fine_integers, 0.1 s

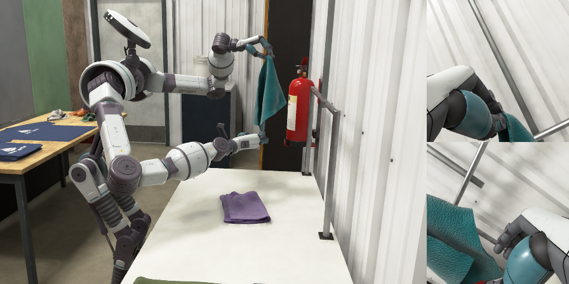R 704 -28 1063, 14 99 0, 99 -14 0, 50, tips 21 23 153, 30 93 155, 6 94 154. L 759 68 1418, 71 -18 -68, -69 0 -73, 0, tips 30 -58 152, 30 -74 158, 7 -53 149. Base. Camera 756 -1805 1502, -13 96 -26, 99 14 0
70415,-2782,106318,-13125,-11458,-13118,4987,2119,2326,15291,2958,9346,15482,600,9360,15419,75946,6772,141793,-17162,18621,-9258,0,2970,-5830,15211,3020,-7440,15779,670,-5258,14910,0,0,0

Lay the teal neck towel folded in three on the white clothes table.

71163,-2982,104421,-13163,-11409,-13174,5003,2131,2297,15293,2955,9339,15484,603,9368,15414,75914,6778,141779,-17167,18624,-9250,0,2561,-8594,13658,2805,-3884,14353,654,-5242,14852,12,0,0
